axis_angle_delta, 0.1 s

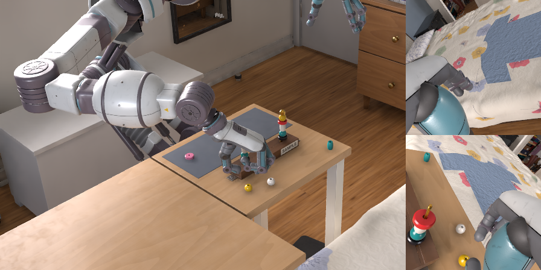R 702 -565 50, 0 1 -100, 94 34 0, 17, tips 24 32 133, 26 84 135, 9 54 93. L 745 -52 268, 0 0 -100, -100 0 0, 119, tips 22 14 152, 30 -130 154, 6 -130 154. Camera 1356 -1842 1058, -44 73 -52, 87 48 -7

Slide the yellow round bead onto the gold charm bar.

right position: 0.3 -0.5 -3.2; rotation: -0.71 -0.43 -0.55 0.6; gripper: 1.7; thumb: 0.0 0.0 0.0; index: 0.0 0.0 -0.1; middle: 0.0 0.0 0.0
left position: 0.0 0.0 0.0
